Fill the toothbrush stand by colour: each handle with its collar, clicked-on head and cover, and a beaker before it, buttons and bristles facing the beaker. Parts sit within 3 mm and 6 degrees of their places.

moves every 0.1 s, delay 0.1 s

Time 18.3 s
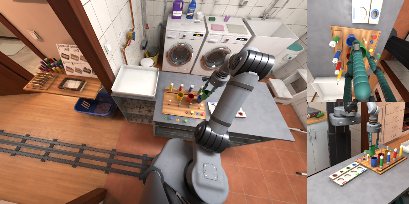C561 R607668364500600499565500424052e585563319

R559517488
R557521489
R551523490
R544523492
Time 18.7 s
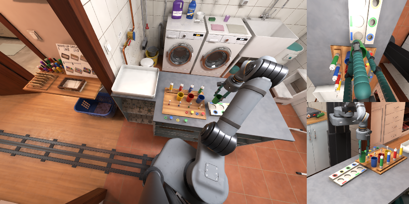C561 R632676359499600499565500424052e603572318

R534521494
R525519496
R517515498
R510510499
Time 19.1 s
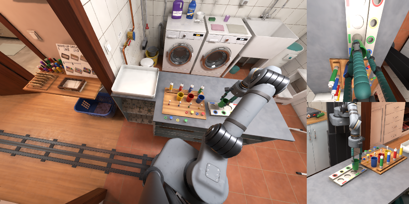C561 R648685356500600499565500424052e614583317

R505505500
hold
hold
hold
